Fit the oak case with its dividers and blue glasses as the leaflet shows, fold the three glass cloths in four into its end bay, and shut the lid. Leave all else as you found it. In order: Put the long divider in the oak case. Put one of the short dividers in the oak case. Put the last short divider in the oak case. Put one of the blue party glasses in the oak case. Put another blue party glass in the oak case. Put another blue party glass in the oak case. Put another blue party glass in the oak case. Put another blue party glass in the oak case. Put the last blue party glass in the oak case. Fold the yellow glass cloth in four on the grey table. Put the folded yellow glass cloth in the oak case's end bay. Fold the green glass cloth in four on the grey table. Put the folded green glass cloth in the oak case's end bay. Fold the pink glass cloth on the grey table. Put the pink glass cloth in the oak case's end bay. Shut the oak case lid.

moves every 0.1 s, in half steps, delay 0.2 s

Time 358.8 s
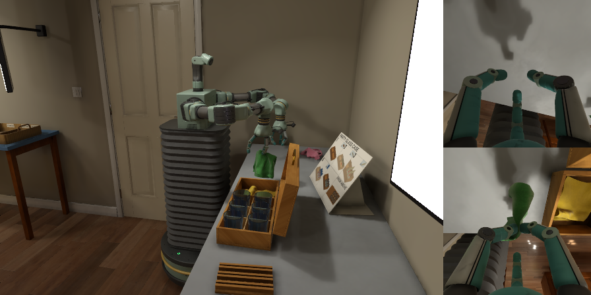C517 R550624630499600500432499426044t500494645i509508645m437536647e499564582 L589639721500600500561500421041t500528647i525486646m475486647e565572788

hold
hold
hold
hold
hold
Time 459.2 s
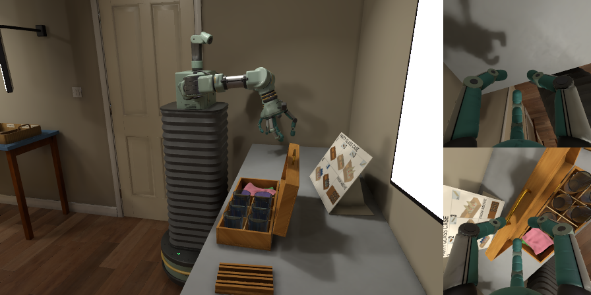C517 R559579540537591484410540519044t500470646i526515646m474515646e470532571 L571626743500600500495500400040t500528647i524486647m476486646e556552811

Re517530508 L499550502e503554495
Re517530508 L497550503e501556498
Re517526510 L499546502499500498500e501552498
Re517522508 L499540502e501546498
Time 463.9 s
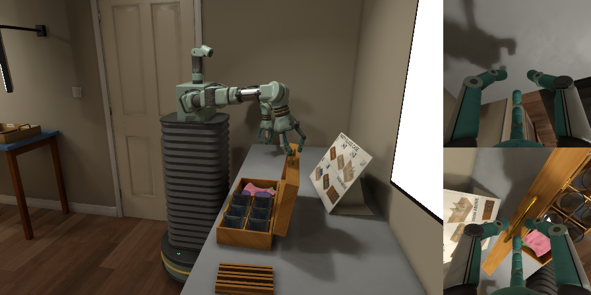C517 R567594537530595493407531522031t500476646i520511646m479512646e489545578 L571643743500600500495500400040t500528647i524486647m476486646e556569811

R501514504
R501510502499500498500
R499506502
hold
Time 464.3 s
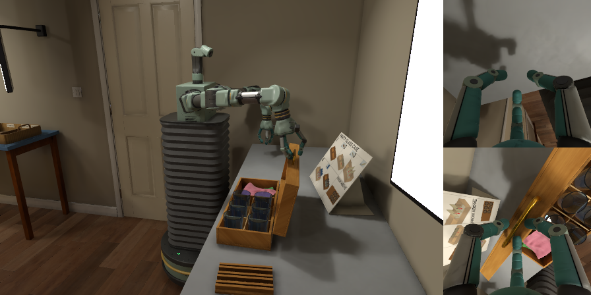C517 R568597537530595493407530522031t500476646i520511646m479512646e490547578 L571643743500600500495500400040t500528647i524486647m476486646e556569811

hold
Ri501501500
hold
Rm499502500
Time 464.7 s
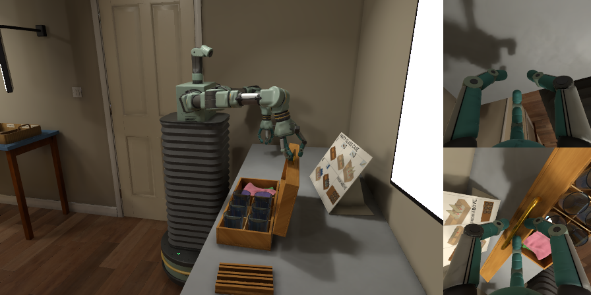C517 R568598537530595493408531522031t500476646i521511646m480511646e489548578 L571643743500600500495500400040t500528647i524486647m476486646e556569811

Ri501502501m499502501
Rt500508500i493497500m507497500
Rt500512500i490495500m510495500
Rt500505500i496499500m503499500
Rt500504498i494497497m506497497
Rt500507496i490494495m510494495
Rt500511495i486492493m514492493
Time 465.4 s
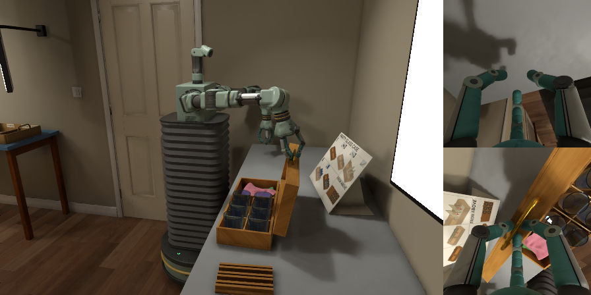C517 R568598537530595493408531522015t500485647i514508646m486508646e490548578 L571643743500600500495500400040t500528647i524486647m476486646e556569810

hold
hold
Rt500505498i494497497
hold
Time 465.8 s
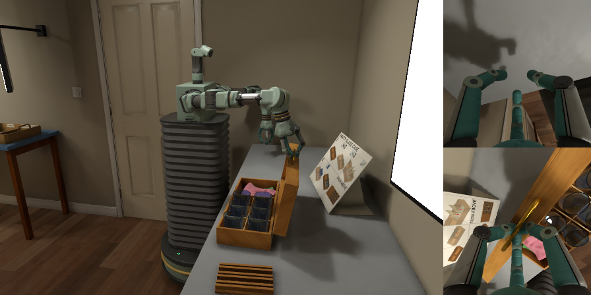C517 R568598537530595493408531522000t500491644i506503643m494503642e489548578 L571643743500600500495500400040t500528647i524486647m476486646e556569811

Rt500499501i501501501m499501501
hold
Rt500504498i497498498m504498498
Rt500507497i493496496m507496496
Rm508496496
Rt500506497i492497496
Rt500506497
Rt500501500i500501501m500501501
Rt500496502i506504504m494504504
Rt500499500i502502501m498502501
Rt500504498i496498498m504498498
R499498504t500509496i490495494m510495494
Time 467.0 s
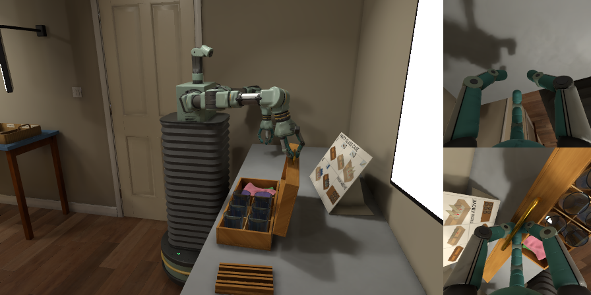C517 R568598537530595493408531522005t500488646i509504645m491504645e489548578 L571643743500600500495500400040t500528647i524486647m476486646e556569811

R499500504t500509496i490495494m511495494
R499502504m509496495
R499500502t500497502i505503503m495503503
hold
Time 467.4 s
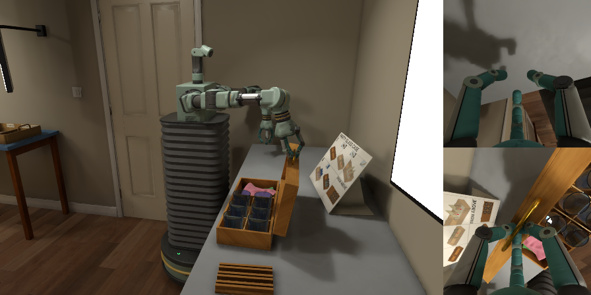C517 R569599537530595493408531522000t500491644i506503643m494503643e490548578 L571643743500600500495500400040t500528647i524486647m476486646e556569811

hold
hold
Ri501501501m499501501
Rm499501501
Ri500501501m499502501
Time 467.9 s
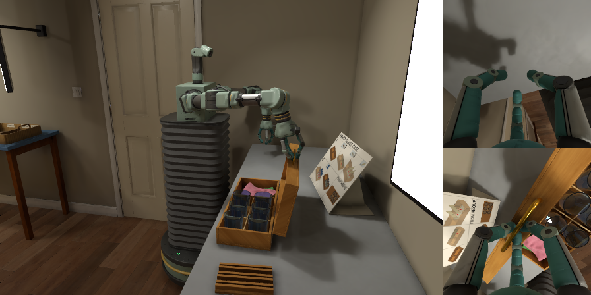C517 R569599537530595493408531522007t500488646i510505646m490505646e490548578 L571643743500600500495500400040t500528647i524486647m476486646e556569811

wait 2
R493498506i501502501
R490496507499500498500m499502501
R483494507
R477492507499500496500
R469492509498500494500
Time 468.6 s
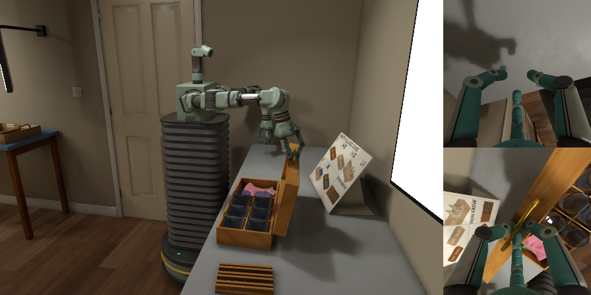C517 R568599537531595492408532522007t500488647i510505647m490505646e488548577 L571643743500600500495500400040t500528647i524486647m476486646e556569810

R463492510498500494500i501502501m499502501
R456490513498500492500
R452492514499500490500i501503501
R444492516499500488500
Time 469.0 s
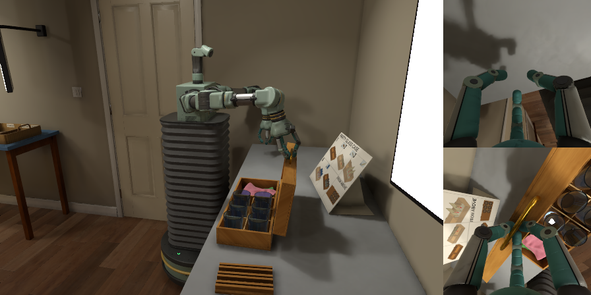C517 R564598538533594492409534522008t500487647i510505647m490505646e482548575 L571643743500600500495500400040t500528647i524486647m476486646e556569811

R440494517499500488500
R435496518499500488500
R432500517497500488500m499502501
R430502518496500487500t500501499
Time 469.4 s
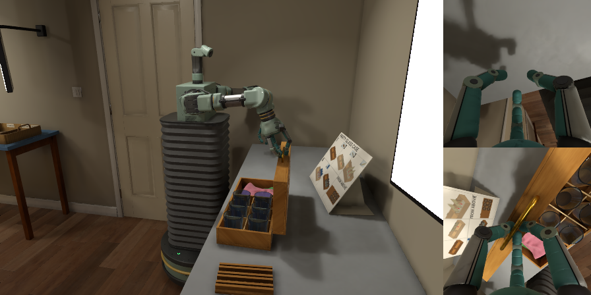C517 R555597540539591490411541522008t500488647i510506647m490506647e466551570 L571643743500600500495500400040t500528647i524486647m476486646e556569811

R430504518496500487500i501502500
R430508518498500486500
R431512520498500486500t500500501i501501500
R433514519498500486500i500499500
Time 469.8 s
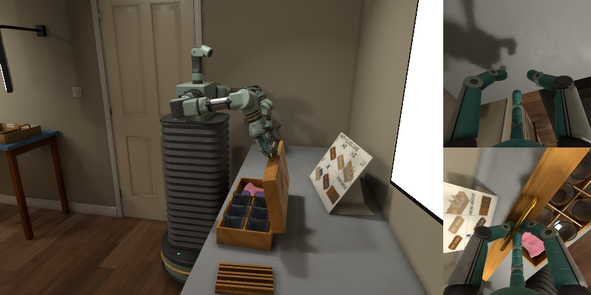C517 R545598543546588488414547521009t500488646i511508647m489507647e450557569 L571643743500600500495500400040t500528647i524486647m476486646e556569810

R433516519498500486500i500498500m500501500
R435520518498500486500m500500499
R435524518496498487500m500499500
R436526518496498487500m500498500e421540520
